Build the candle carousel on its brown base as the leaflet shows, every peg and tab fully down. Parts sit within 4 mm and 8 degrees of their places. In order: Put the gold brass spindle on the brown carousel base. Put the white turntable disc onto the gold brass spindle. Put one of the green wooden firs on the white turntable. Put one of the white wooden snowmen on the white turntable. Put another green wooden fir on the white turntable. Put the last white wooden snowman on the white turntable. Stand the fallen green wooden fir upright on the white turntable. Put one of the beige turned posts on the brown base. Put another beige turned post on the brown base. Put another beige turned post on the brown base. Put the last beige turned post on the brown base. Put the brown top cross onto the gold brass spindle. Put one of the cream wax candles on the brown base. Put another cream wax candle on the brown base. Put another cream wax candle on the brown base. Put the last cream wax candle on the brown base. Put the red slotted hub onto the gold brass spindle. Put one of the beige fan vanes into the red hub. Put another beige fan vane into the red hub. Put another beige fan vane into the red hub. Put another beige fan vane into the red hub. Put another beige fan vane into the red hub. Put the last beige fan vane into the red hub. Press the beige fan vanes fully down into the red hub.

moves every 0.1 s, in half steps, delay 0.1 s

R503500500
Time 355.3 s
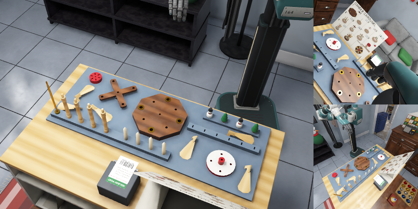C551 R530682517500600500491500400096t515488623i521606624m504606625r487607622l472604602e545669613

B503497496
B511490486
B522480471
B532469458
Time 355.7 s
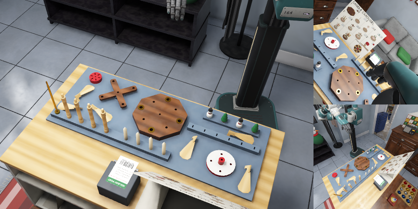C551 R527682519499600499488499401096t515488623i521606624m504606625r487607622l472604602e544669614

B539462448
B543457442
R504498499 B544457441
B542459444
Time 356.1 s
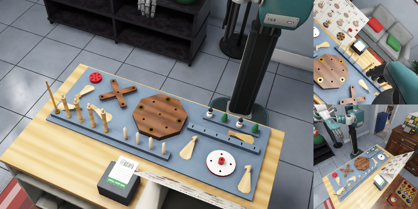C551 R500682525500600500473500404096t515488623i521606624m504606625r487607622l472604602e534669616

B536464451
B529472460
B519482473
B508492488
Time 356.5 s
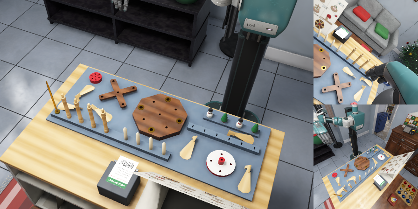C551 R478682533500600500460500408096t515488623i521606624m504606625r487607622l472604602e524669620

hold
hold
hold
hold
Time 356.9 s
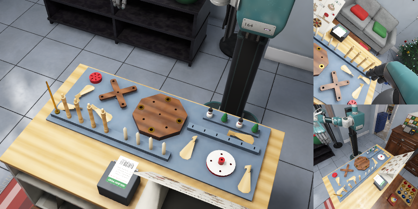C551 R479682535499600500459499409096t515488623i521606624m504606625r487607622l472604602e523669621

hold
hold
hold
hold
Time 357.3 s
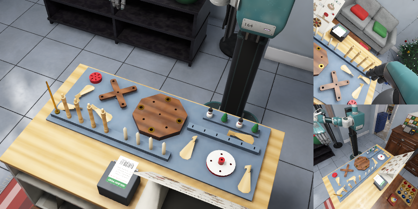C551 R478682535500600500459500409096t515488623i521606624m504606625r487607622l472604602e523669621

Rm500499500
Ri498500500m500488501r500494501l500499500
Ri496500500m500457488r500467498l502482507
Ri495500500m501442464r502438474l505451500
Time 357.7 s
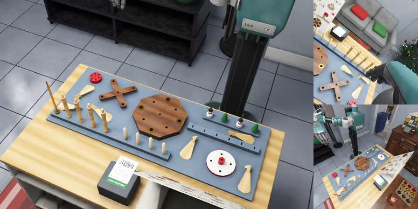C551 R478682535500600500459500409096t515488623i520606624m504599626r487603622l472603603e522669621

Rm502456454r502444453l507437475
Ri498500500m502480465r503469452l505456455
Rm501495485l503484458
Rm501498493l500499479
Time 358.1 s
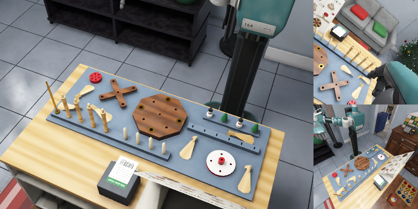C551 R478682535500600500459500409072t515488623i516604624m506545580r490540575l478538573e522669621

Rm500499495l501500496
R502500499r501500498l501500498
R495502497499500498500m500500499
R483504493496500495500r500500498
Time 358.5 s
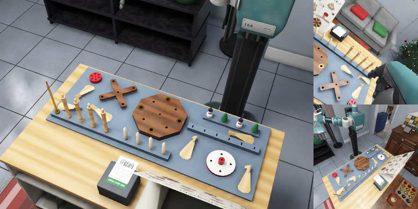C551 R477682535500600500459500409072t515488623i516605624m506543574r490540569l479539561e522669621

R471508488493500492500r500500498
R460512485491500489500e469522480
R447518480489500488500r500500498e459530472
R437526473487498485500e456528464
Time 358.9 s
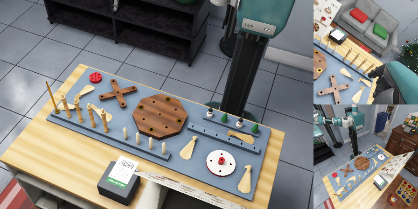C551 R470684532506600494459497409072t515488623i516605624m506543574r490540567l479539560e519671618

R428536470488498484500r500501499e452530457
R423544464488500484500e445534447
R419552456488502484500e444532440
R421560452491502484500e448526434
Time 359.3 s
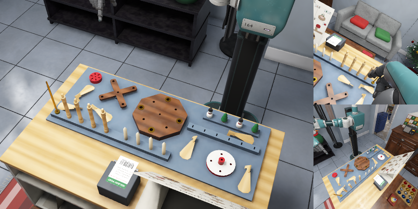C551 R455692525519597485459494409072t515488623i516605624m506543574r490540566l479539560e508678609

R424564450494502487500e448522429
R427564447495502488500e451518420
R433562447498502491500
R440562449502502493500
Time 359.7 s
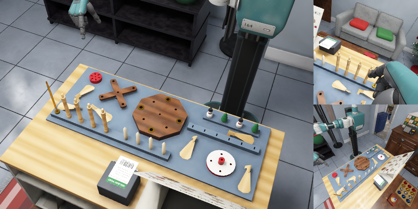C551 R438705515529593480457494410072t515488623i516605624m506543574r490540566l479539560e498683594

R447554451503502497500e467508414
R453546456506502500500
R459536462505504503500
R464528468507504505500
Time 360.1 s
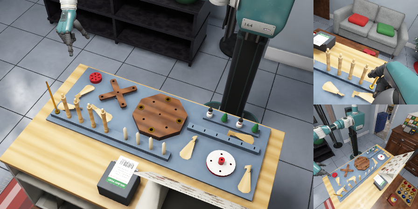C551 R426717505532593482456498410072t515488623i516605624m506543574r490540566l479539560e491685577

R470518475505504506500
R477510480505502506500
R484504488505502506500
R491500489
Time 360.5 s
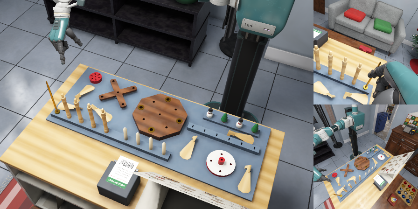C551 R419721499528595485454500411072t515488623i516605624m506543574r490540566l479539560e488686564

R496500495
R502498499500500503500
hold
R505498503
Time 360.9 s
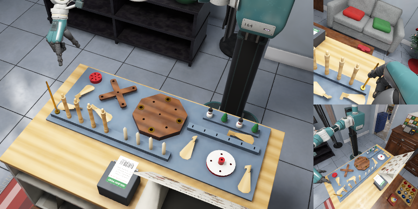C551 R417721498526595486454500411072t515488623i516605624m506543574r490540566l479539560e488685560

hold
Re501482492
hold
R500502497500508500500t500505501i500496501
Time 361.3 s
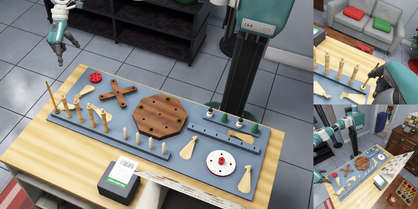C551 R417722498527595486454500411072t515488623i516605624m506543574r490540566l479539560e488684560

R491522484499524498500t500510501i500490501
R481542469496540498500t500512501i500489501
R472554458495554497500t500513500i500487500
R468560454492560497500t500512500i500487500
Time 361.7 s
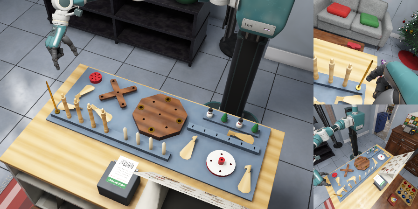C551 R413728493525595479437499422055t515499624i516594625m506543574r490540566l479539560e488685561

R466560450492564497500t500513500i500487500
R466560450493564498500t500514500i500487500
R466560450493564498500t500512500i500488500
R468556454493560498500t500510500i500488500
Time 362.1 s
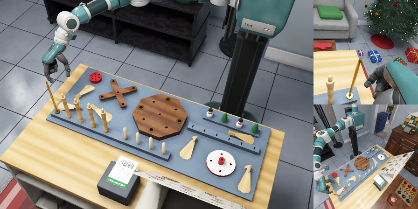C551 R405741483516592465409499458031t515515624i516578625m506543574r490540566l479539560e488688558

R473546460493552498500t500509500i500489500e503512431
R483532472497538500500t500509500i500496500
R494512487498520501500t500504500i500496500
Rt500503500i500497500
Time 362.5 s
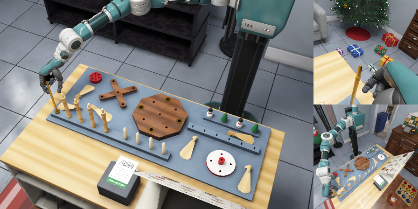C551 R399750475506591458401501488015t515526624i516567625m506543574r490540566l479539560e488691547

Rt500502499i500497499
Rt501517495i502484495m500500498r500500498l500501498
Rt500501500i499500500m499500500r499500500l500500499
Rt501513497i501488497m500500498r500500499l500500499
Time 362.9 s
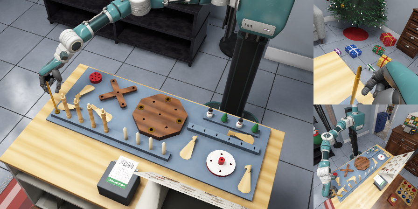C551 R399750475505591458401500490001t516535622i517557623m506543573r490540565l479539559e488691546

R510496502t499493503i498508503m500500501r500500501l500500501
R513496502l500500501
Rt499492502
R508496501
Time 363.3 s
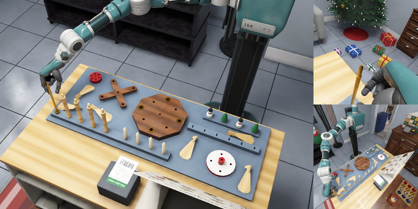C551 R400750475505591458401500489007t515531625i515563625m506544574r490540566l479539560e488691547

Ri500501500
hold
R504498502
R500508497
R496520490
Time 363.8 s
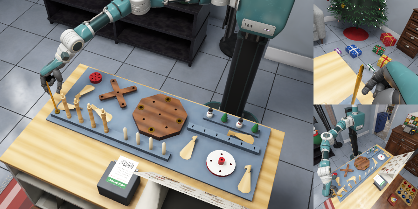C551 R400750475505591458401500489009t515530624i515564626m506544574r490540566l479539560e488690547

R498524480
R506520476
R508508485
R509500498
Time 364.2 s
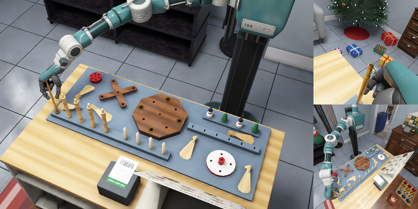C551 R398755471505591458401501489009t515529624i515564626m506544574r490540566l479539560e489694538

hold
hold
hold
hold
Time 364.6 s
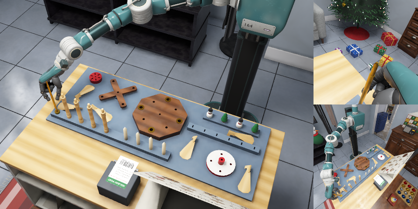C551 R398756470505591458401500490009t515529624i515564626m506544574r490540566l479539560e490695538

R507496502
R507494502
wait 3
Rt500505500i500495500
hold
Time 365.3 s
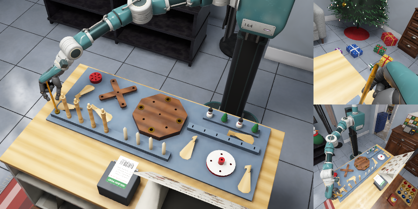C551 R398755470505591458401500490009t515530624i515564626m506544574r490540566l479539560e490695537

Rt500505500i501494500
Rt500505500i501494500
Rt500504500i501494500
Rt500505500i501494500
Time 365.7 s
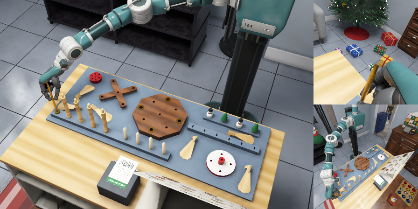C551 R398755470505591458401500490000t515536625i516557626m506544574r490540566l479539560e490695537

Rt500502499i500496499
Rt501507498i501492497m500500498r500500498l500500498
Rt501509497i502490496m500500497r500500497l501500497
Rt501511496i501494497m500500497
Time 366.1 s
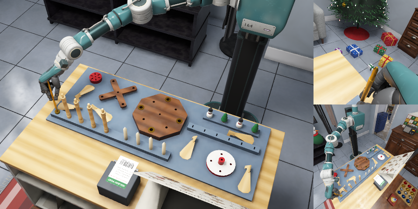C551 R398755470505591458401500490000t515535625i516553626m506544573r490540565l479539559e490695538

R508486503t501510496i501496497m500500497r500500497l501501497
R507464505m500500497r500500497
R517450507500498503500
R540454513501492502500i501492497m500500497r500500497l500500498
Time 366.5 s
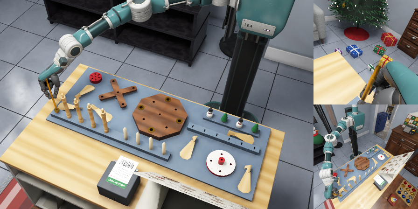C551 R398751470505591458401500489000t515537624i517555626m506544569r490540561l479540555e489693539

R567464521500486500500
R589474529500478500500t502507498m500500497r500500497l500500498
R603478529500474500500
R609480530500472500500m500500497r500501498l500501498
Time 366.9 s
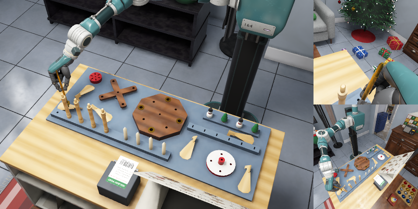C551 R413745475509591459403499478000t515537624i516555626m506544566r491540559l479540553e488687558

R609480530500472497500
R609482530500472497500
R607482526502472499500m500501498r499501499l500501499
R609484521502472499500
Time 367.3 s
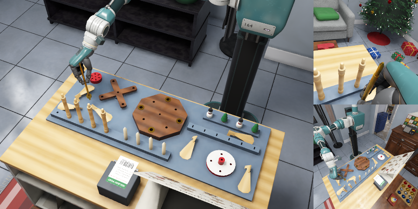C551 R436741481516591462409499459000t515537624i516555626m506544564r491541557l479541552e491686578

R611486512500472497500
R613492502500470497500r500502499
R613498489502470499500
R609504476500472500500
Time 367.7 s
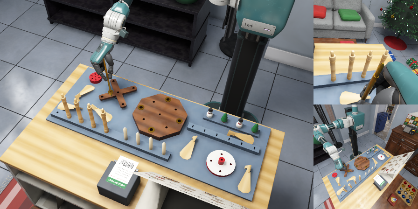C551 R459739483524591466418500442000t515537624i516555626m506545563r490543556l478542551e495685590

R607506467500472500500
R606510463500472500500
R605510462500472500500
R606510460500472500500
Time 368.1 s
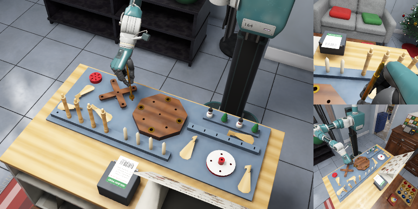C551 R481740476529591472432499427000t515537624i516555626m506545563r490543556l478542551e495685589

R605510462500474500500
R605510462500474500500
R589516468500478500500
R561526479500484500500
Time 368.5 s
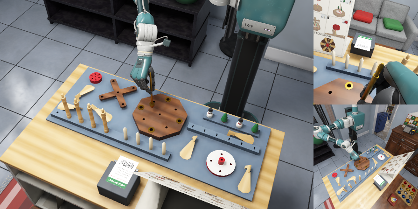C551 R502743469534591478447500415000t515537624i516555626m506545563r490543556l478542551e492686582

R535524491500492500500
R514512498
hold
hold
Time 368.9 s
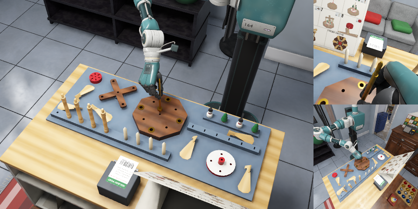C551 R508747467535591480451500413000t515537624i516555626m506545563r490543556l478542551e491687578

hold
hold
R500500500
Re497492497
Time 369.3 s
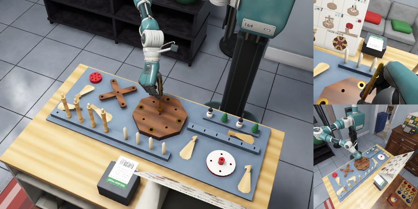C551 R508747467535591480451500413000t515537624i516555626m506545563r490543556l478542551e491687578

hold
R503498500
hold
hold
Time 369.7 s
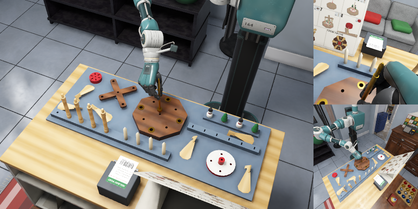C551 R508747466535591480451500413000t515537624i516555626m506545563r490543556l478542551e491686577

R507500499498500504500
R514500495497500508500
R514500495495500507500
hold
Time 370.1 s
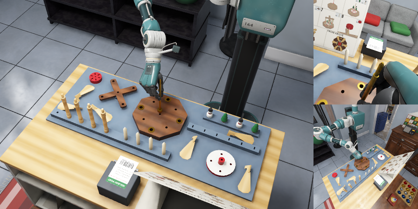C551 R509748466532592479451497413000t515537624i516555626m506545563r490543556l478542551e491686577

hold
hold
hold
R503500503500500503500
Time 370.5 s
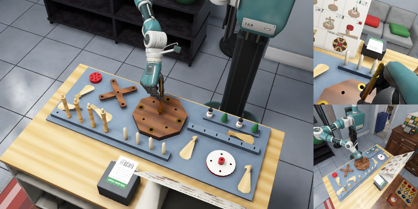C551 R509748466532592478451496413000t515537624i516555626m506545563r490543556l478542551e491687577

R503502503
R504502502
R503502500
hold
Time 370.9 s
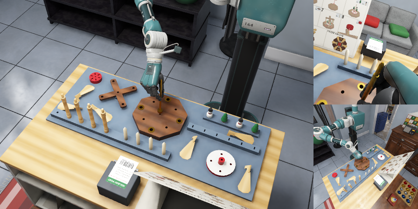C551 R509748466531592478451495413000t515537624i516555626m506545563r490543556l478542551e491687577

R503500500
R503500500
R503502500
hold
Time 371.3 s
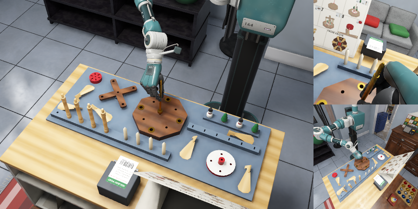C551 R509749466531592478451495413000t515537624i516555626m506545563r490543556l478542551e491687576

R503500500
hold
R503500500
R503500500
R503502500
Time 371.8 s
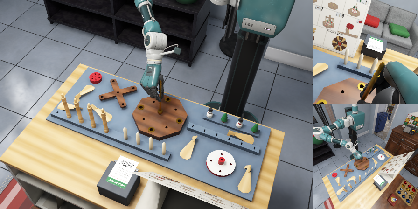C551 R509749466531592478451496413000t515537624i516555626m506545563r490543556l478542551e490687576

R503502500
R504504502500500503500
R505506503
R507508502500500503500
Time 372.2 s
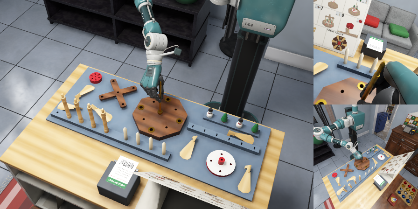C551 R509750466530593478451495413000t515537624i516555626m506545563r490543556l478542551e490687576

R506510500500500503500t501507499i502491497
R504510502
R503510500
R503510500
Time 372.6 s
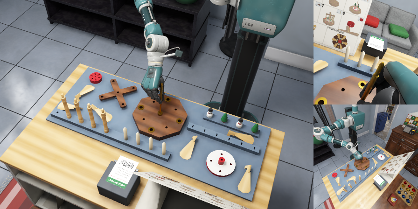C551 R510753466529593478451494413000t515537624i517555626m506545563r490543556l478542551e490687575

R503498500
hold
hold
R504498502
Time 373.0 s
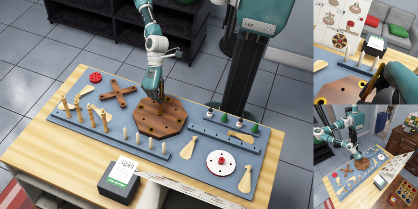C551 R510753466529593478451495413000t515536625i517554626m506545563r490543556l478542551e490688575

R504498502
hold
Rt501508497
Rt501506498i500496498m500500501
Rt500493501i499510502m500496510r500500501
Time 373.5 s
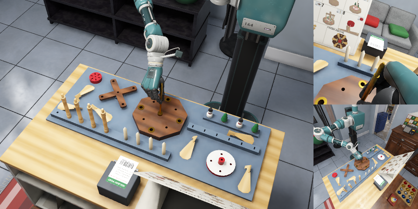C551 R510753466529593478451494413000t515536625i517554626m506545563r490543556l478542551e490688575

Rt500478503i501528503m498506540r500499502l500499501
Rt499466502i504544500m497543559r500498506
Rt500460498i505538498m499557550r500496506l501497505
Rt500472496i506525496m501549522r500498507l501498505
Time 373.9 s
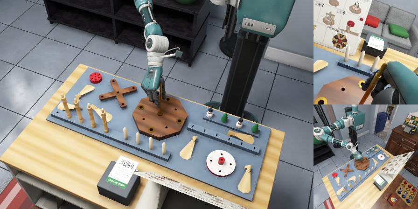C551 R510753466529593478451494413033t515517627i518581629m505550603r490542558l478541552e490688575

Rt500483496m503524502
Rt500493498m502514499r500501503l500500502
Rm501509500l500500502
Rr500500501
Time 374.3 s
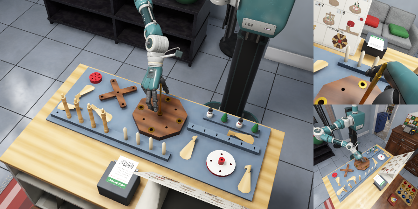C551 R510753466529593478451494413096t515489623i524605625m506601625r490540565l479539557e490688575

Rl500500502
Ri500499500
R494492508t500506502i500494501m500494500
R479478516t500511502i500489501m500488500
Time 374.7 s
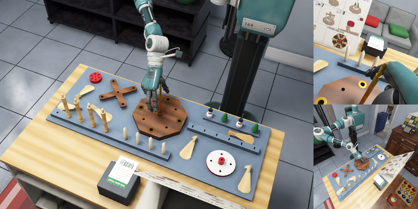C551 R510753466529593478451495413096t515488623i523602625m507606625r490540566l478539559e490688575

R475464517t500511501i500492499m500488500
R481454509502498499500t500511500m500488500
R503438492t500509500i500494499m500488500
R527422471500498497500t500510500i500490500m500488500
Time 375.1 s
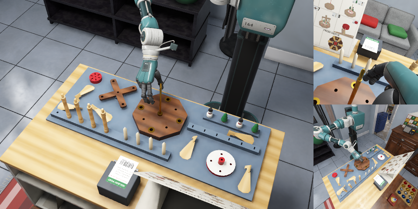C551 R505745468529593478452495413074t515502625i523591625m506591625r490540566l478539559e492686580

R545412458t500511500i500488500m500488500
R553410451500498497500t500509500i500489500m500490500
R561430442499496496500t500509500i500495500m500495500
R570462431499496496500t500502500i500495500m500496500
